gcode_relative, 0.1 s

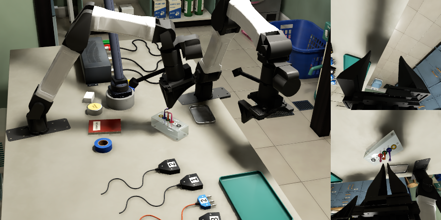R 215 93 95, 0 24 -97, -100 4 1, 8. L 398 293 112, 0 -2 -100, -6 100 -2, 75. Camera 1411 -442 889, -78 34 -53, 39 92 2

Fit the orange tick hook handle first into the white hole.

T1 G91 G1 X0.4 Y1.0 Z-1.7 A0.2 B-0.1 C0.0 S8.5
